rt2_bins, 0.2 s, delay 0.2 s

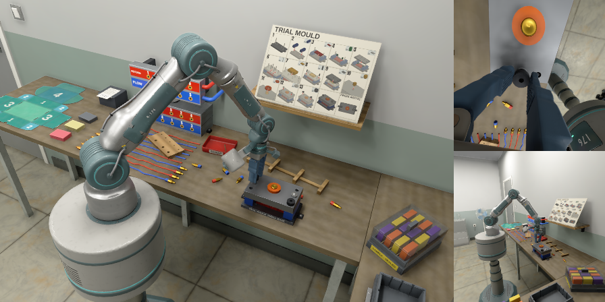R 514 -209 128, -9 -1 -100, -99 -13 9, 29. Camera -377 -811 1059, 62 51 -60, 65 -76 2

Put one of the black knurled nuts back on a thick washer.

0 128 128 125 128 128 128 200
